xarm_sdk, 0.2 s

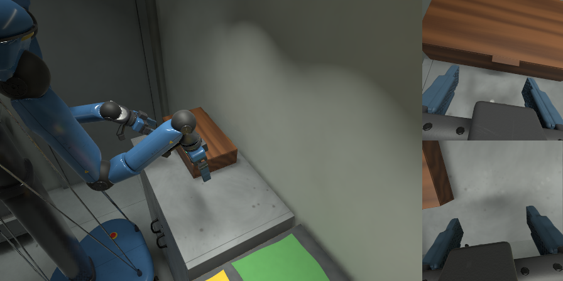R 469 -319 195, 21 -1 -98, -4 -100 0, 94. L 432 26 154, 74 -4 -67, -5 -100 0, 94. Base. Camera 174 -903 880, 38 66 -65, 86 -50 0
right.set_servo_cartesian([469.4, -318.8, 194.9, 179.9, -12.1, -2.5])
right.set_gripper_position(850)
left.set_servo_cartesian([432.0, 25.9, 153.5, 179.6, -47.9, -2.7])
left.set_gripper_position(848)
base.move(0.0, 0.0, 0.0)

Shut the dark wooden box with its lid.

right.set_servo_cartesian([469.3, -318.6, 195.0, 179.8, -12.1, -2.5])
left.set_servo_cartesian([430.0, 33.4, 163.4, 179.8, -45.9, -2.9])
base.move(0.0, 0.1, 0.0)
